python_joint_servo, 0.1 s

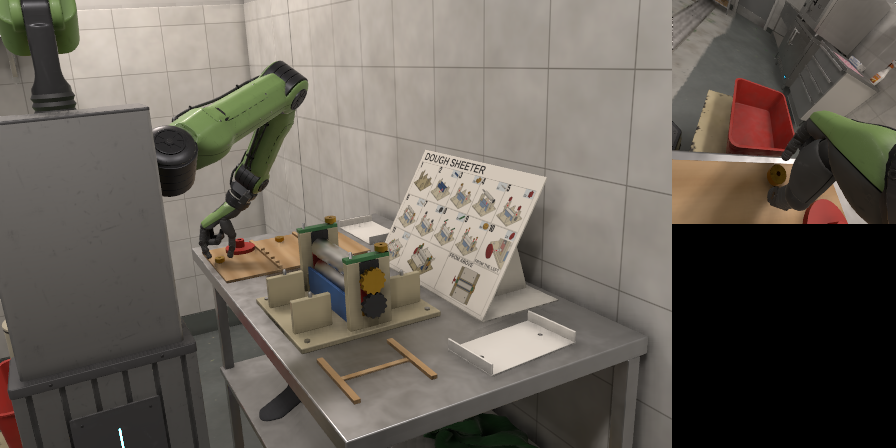R joints -47 122 104 23 75, 442 -327 34, 0 0 -100, 52 86 0, 25, tips 15 19 125, 15 75 126, 6 43 74, -10 40 66. Torso joints 666. Base. Camera -1046 20 533, 87 -40 -28, -43 -90 -6
arm.servo_j([-0.816, 2.127, 1.819, 0.399, 1.309])
arm.gripper.move(0.025)
arm.move_thumb(0.015, 0.019, 0.125)
arm.move_index(0.015, 0.075, 0.126)
arm.move_middle(0.006, 0.043, 0.074)
arm.move_ring(-0.010, 0.040, 0.066)
torso.move(0.666)
base.move(0.000, 0.000, 0.000)

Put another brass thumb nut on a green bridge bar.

arm.servo_j([-0.810, 2.133, 1.820, 0.402, 1.316])
arm.move_middle(0.006, 0.044, 0.075)
arm.move_ring(-0.010, 0.041, 0.066)
torso.move(0.652)
